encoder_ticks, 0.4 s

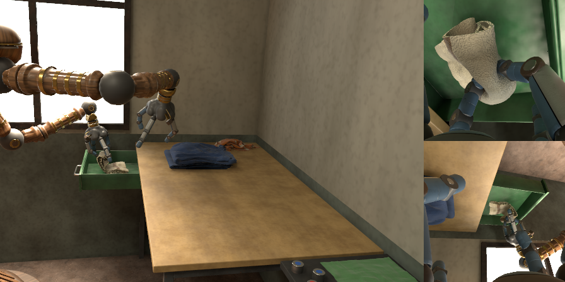R joints 71 91 -91 101 109 -72 -86, 678 -364 1039, 10 41 -90, -42 84 34, 112, tips 0 -66 179, 144 0 159, 0 66 179, -146 0 158. L joints 11 27 -20 89 17 -103 1, 755 163 777, 17 -16 -97, -96 19 -20, 7, tips 0 13 179, 116 0 177, 10 -14 178, -115 0 177. Torso joints 323. Base. Camera -463 -1674 1484, 73 63 -26, 66 -75 7
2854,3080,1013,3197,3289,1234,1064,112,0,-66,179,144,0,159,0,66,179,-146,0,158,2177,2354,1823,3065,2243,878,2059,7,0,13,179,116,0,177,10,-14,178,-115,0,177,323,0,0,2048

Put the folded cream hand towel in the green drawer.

2854,3080,1013,3197,3289,1234,1064,112,0,-66,179,147,0,157,0,66,179,-146,0,157,2178,2345,1820,3062,2234,889,2056,0,0,8,176,117,0,177,0,-6,174,-115,0,177,323,0,0,2048
